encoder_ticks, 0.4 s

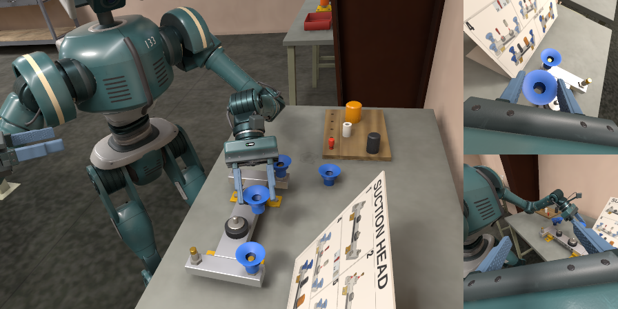R joints 2 51 37 120 -42 91 -52, 303 -274 1187, 11 98 -18, 98 -7 20, 110. L joints 46 19 -45 104 -144 71 15, 557 -2 1007, 60 -49 -63, -64 -76 -2, 54. Torso joints 417. Base. Camera 984 -350 1500, -67 48 -57, 64 75 -13
2075,2623,2469,3411,1570,3078,1453,110,2573,2260,1541,3234,409,2861,2217,54,417,0,0,2048

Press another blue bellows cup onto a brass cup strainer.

2074,2623,2469,3411,1569,3078,1453,110,2544,2169,1462,3286,329,2903,2270,46,418,0,0,2048
